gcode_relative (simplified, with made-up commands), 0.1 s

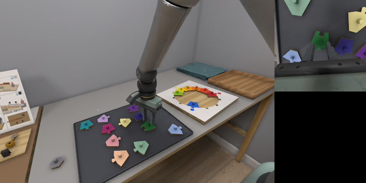R 482 89 50, 0 0 -100, 94 33 0, 32. Base. Camera 95 323 437, 79 -39 -47, -47 -88 -7

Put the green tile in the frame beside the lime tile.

G91 G1 X0.1 Y0.2 Z-6.2
